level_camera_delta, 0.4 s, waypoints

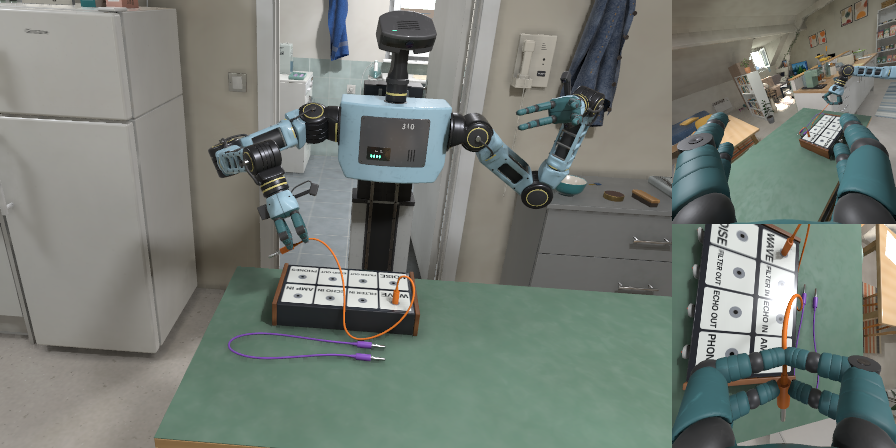R -54 514 994, 42 83 -37, 0 -40 -91, 0, tips 19 -5 107, 19 6 107, -19 11 108, -19 -11 108. L 522 242 1216, -72 7 -69, -64 29 71, 112, tips 19 66 131, 19 -66 131, -19 -66 131, -19 66 131. Base. Camera 1534, 2 41 91, 100 -5 0

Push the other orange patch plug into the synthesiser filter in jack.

R584471485507507445500t500510491i500484485m500482485r500517485 L500500500500500500500
